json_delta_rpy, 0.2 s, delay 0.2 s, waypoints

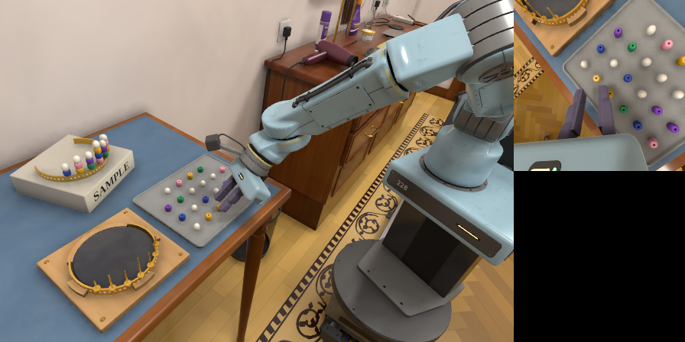R 657 -165 835, 63 -11 -77, -17 -99 0, 20. Camera 905 257 1289, -49 -62 -61, -83 55 10

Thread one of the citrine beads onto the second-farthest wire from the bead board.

{"arm": {"position": {"x": 20.9, "y": -6.0, "z": -27.8}, "rotation": {"roll": 0.0, "pitch": 0.0, "yaw": -0.4}}}
